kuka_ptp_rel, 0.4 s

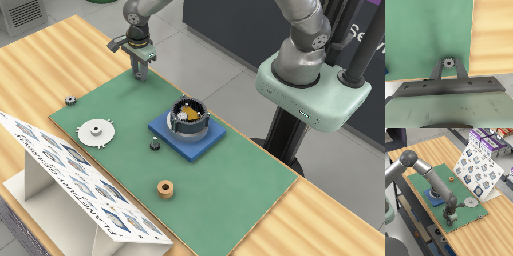R joints 28 36 -20 103 17 44 -55, 420 -348 33, 0 1 -100, -1 -100 -1, 32. Torso joints 502. Camera 1027 360 866, -51 -40 -76, -68 73 8

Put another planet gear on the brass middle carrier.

PTP_REL {A1 -0.23, A2 -0.74, A3 -0.28, A4 -0.06, A5 -0.41, A6 0.76, A7 0.32}
GRIP(0.3)
